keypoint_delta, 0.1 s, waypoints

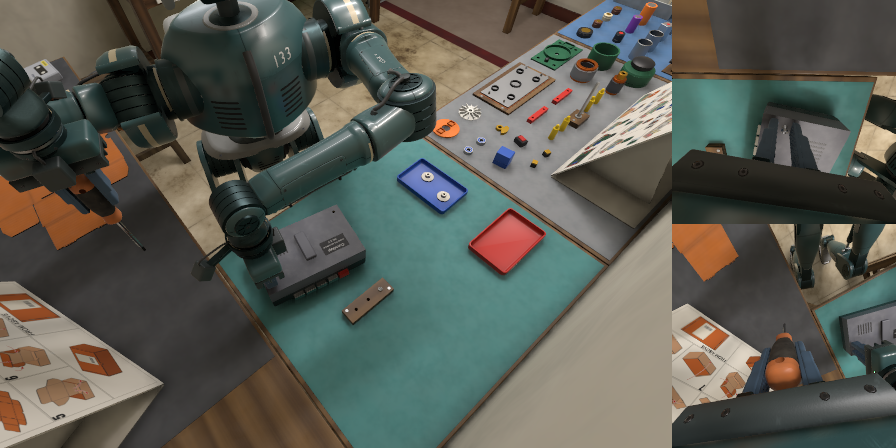R -382 425 345, -2 100 2, 92 1 39, 32. L -155 608 303, 0 100 1, -46 -1 89, 18. Base. Camera 676, -4 83 56, 100 5 0

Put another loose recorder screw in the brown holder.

R500500500530500512472499488 L500500501508500482492499514 B500500500
